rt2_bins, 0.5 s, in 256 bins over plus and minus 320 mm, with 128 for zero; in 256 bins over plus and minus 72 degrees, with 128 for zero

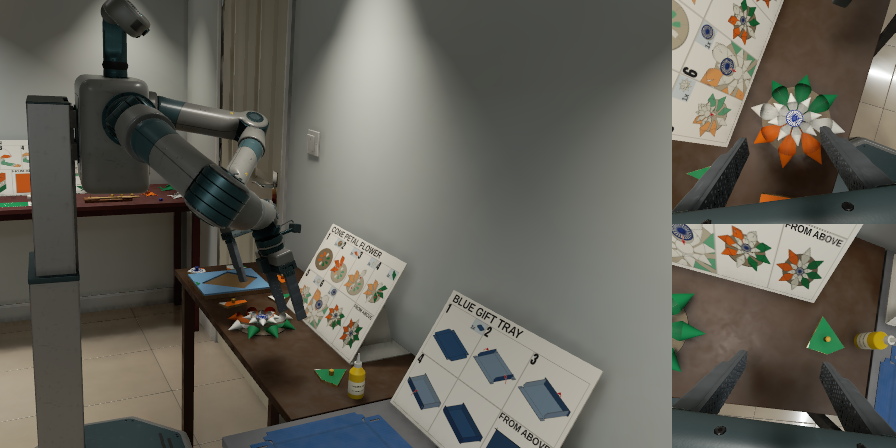R 425 -424 142, 29 -15 -94, 10 -98 19, 96. L 417 -142 150, 24 -27 -93, -86 -51 -7, 94. Camera -122 -1799 758, 42 87 -25, 91 -41 7

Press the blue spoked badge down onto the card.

0 128 128 128 128 128 128 63 128 130 130 128 128 128 55
